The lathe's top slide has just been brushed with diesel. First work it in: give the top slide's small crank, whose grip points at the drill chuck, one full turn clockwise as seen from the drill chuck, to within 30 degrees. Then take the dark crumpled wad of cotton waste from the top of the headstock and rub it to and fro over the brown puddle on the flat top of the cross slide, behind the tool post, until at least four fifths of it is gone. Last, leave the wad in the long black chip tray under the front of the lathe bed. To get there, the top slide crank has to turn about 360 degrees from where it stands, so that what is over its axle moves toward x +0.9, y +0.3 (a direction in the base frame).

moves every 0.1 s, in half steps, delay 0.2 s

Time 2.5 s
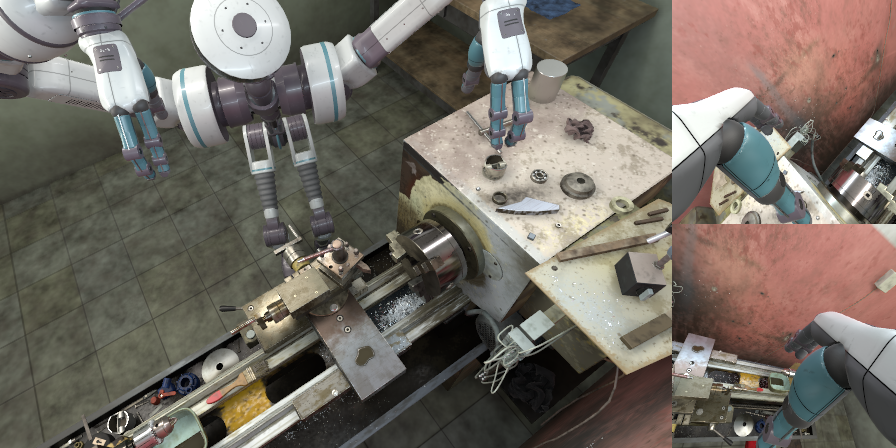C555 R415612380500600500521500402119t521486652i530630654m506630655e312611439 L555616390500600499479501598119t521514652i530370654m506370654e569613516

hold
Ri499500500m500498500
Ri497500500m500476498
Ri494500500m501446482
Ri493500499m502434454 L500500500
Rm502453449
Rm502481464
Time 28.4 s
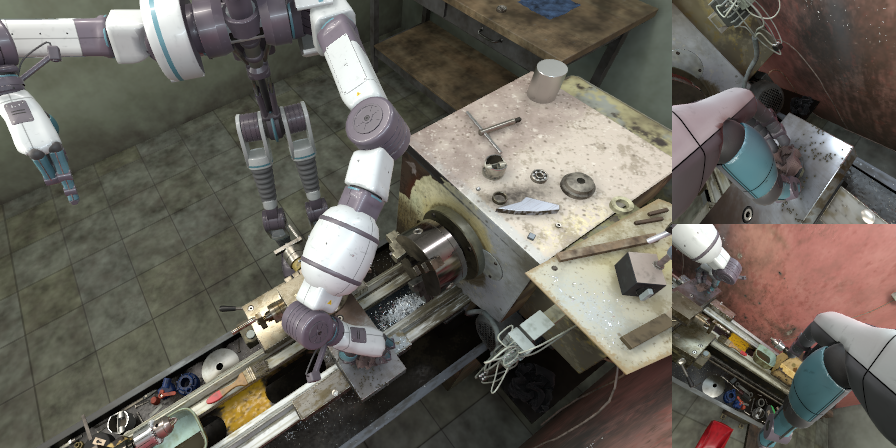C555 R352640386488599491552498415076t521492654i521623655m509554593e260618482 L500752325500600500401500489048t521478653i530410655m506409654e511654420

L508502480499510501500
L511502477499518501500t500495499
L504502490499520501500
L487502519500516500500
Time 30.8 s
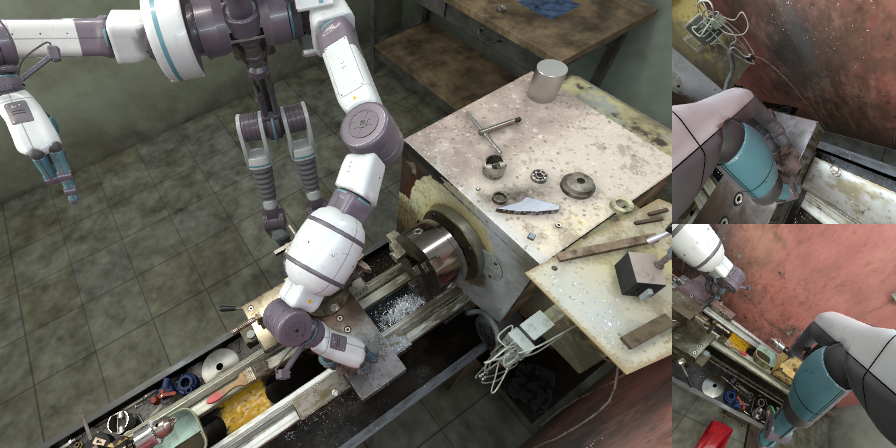C555 R352640386488599491552498415076t521492654i521623655m509554593e260618482 L487753322501600499401501510049t521478653i529410655m506409655e508656419

L553504538t500496499
L564502532501496501500
L565502530t500497500
L564502526501496501500t500497500i500501500
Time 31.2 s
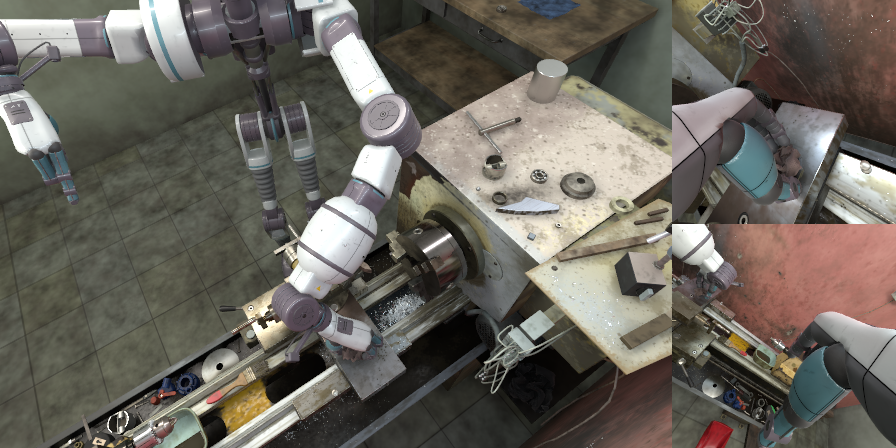C555 R352640386488599491552498415076t521492654i521623655m509554593e260619482 L493753330501600500400501507048t521478653i530410655m506409655e519654423

L561502512
L552502484
L542502463
L526504462
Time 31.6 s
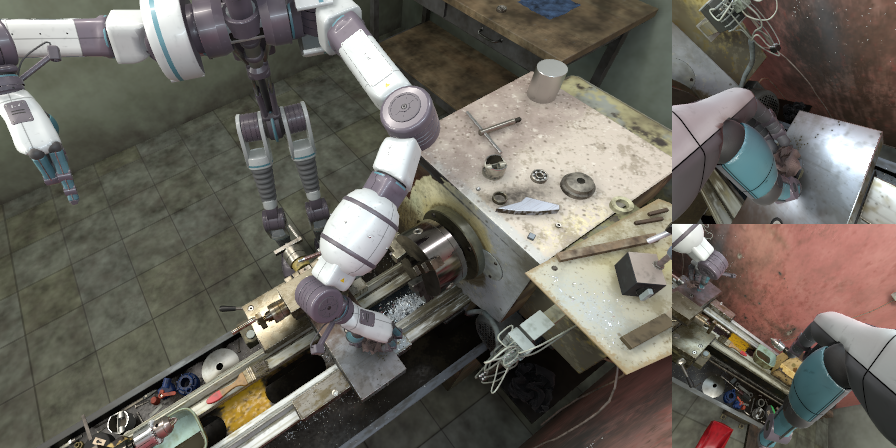C555 R352639386488599491552498415076t521492654i521623655m509554593e260619482 L506753334500600500400500505048t521479653i530410655m506410655e529654427

L515504473t500497500
L507504487
hold
hold
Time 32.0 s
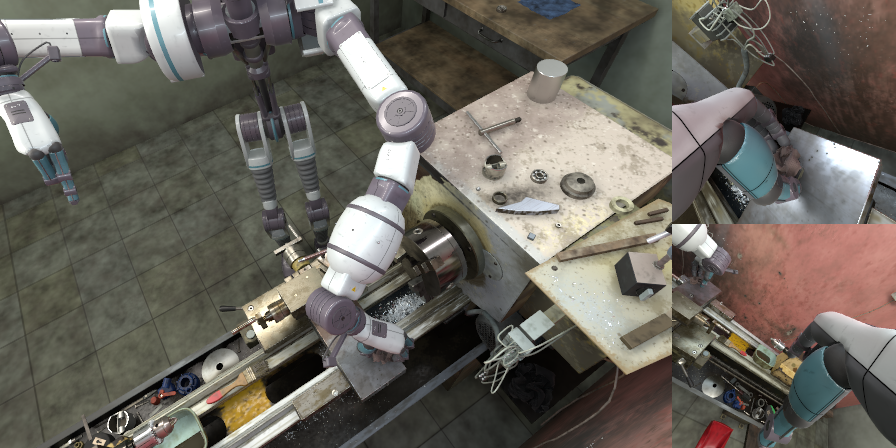C555 R352640386488599491552498415076t521492654i521623655m509554593e260618482 L511753327500600501400500505048t521479654i529411655m506410655e527656426

hold
L500492500
L500476500t500495499
L496448499t500494499i500502499e510464501
